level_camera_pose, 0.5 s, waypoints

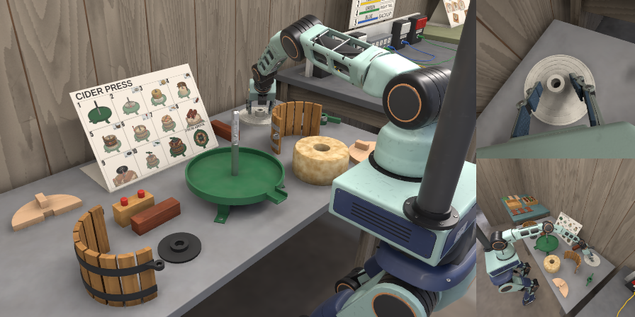R 93 633 1525, 0 77 64, 100 0 -1, 68. Base. Camera 671, 0 49 87, 100 -1 0
R523658631500577564600500499068 B500500500

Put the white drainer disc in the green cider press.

R523658631500577564600500499028
